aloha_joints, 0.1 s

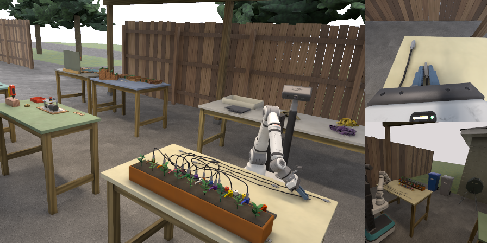R joints -37 17 117 71 47 64, 381 438 18, -16 75 -64, 98 21 0, 14. Torso joints 307. Base. Camera 1868 740 816, -74 -61 -29, -65 76 6
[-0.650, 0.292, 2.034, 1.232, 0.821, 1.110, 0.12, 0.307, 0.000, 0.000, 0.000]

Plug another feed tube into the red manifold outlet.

[-0.657, 0.262, 1.934, 1.007, 0.899, 1.296, 0.00, 0.307, 0.000, 0.000, 0.000]
